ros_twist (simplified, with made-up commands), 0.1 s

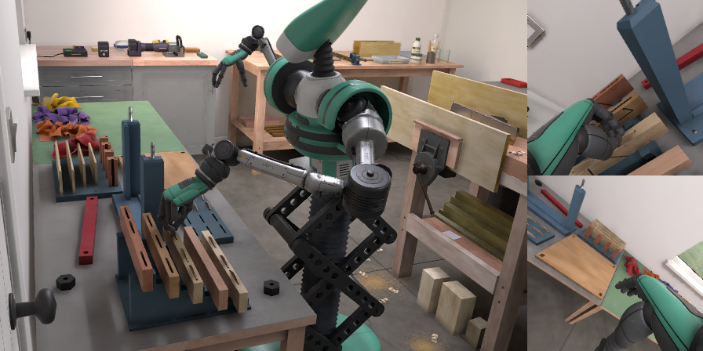R 136 -575 302, 0 0 -100, 100 0 0, 96, tips 15 -12 123, 21 106 124, 4 106 125, -13 107 122, -28 104 102. L 538 246 141, 10 0 -99, -99 0 -10, 0, tips 15 -45 122, 24 -52 125, 7 -52 124, -10 -41 61, -22 -40 55. Base. Camera 794 1398 737, -36 -86 -36, -93 36 6

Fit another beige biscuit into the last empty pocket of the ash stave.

right_twist: {linear: {x: 0.000, y: 0.000, z: 0.000}, angular: {x: 0.00, y: 0.00, z: 0.00}}
right_gripper: {position: 0.096}
right_thumb: {thumb_x: 0.000, thumb_y: 0.000, thumb_z: 0.000}
right_index: {index_x: 0.000, index_y: 0.000, index_z: 0.000}
right_middle: {middle_x: 0.000, middle_y: 0.000, middle_z: 0.000}
right_ring: {ring_x: 0.000, ring_y: 0.000, ring_z: 0.000}
right_little: {little_x: 0.000, little_y: 0.000, little_z: 0.000}
left_twist: {linear: {x: 0.003, y: -0.010, z: 0.051}, angular: {x: -0.01, y: -0.05, z: 0.00}}
left_gripper: {position: 0.001}
left_thumb: {thumb_x: 0.000, thumb_y: 0.045, thumb_z: 0.006}
left_index: {index_x: 0.005, index_y: -0.042, index_z: 0.002}
left_middle: {middle_x: 0.004, middle_y: -0.041, middle_z: 0.006}
left_ring: {ring_x: 0.001, ring_y: 0.011, ring_z: 0.013}
left_little: {little_x: 0.000, little_y: 0.000, little_z: 0.000}
cmd_vel: {linear: {x: 0.000, y: 0.000}, angular: {z: 0.00}}
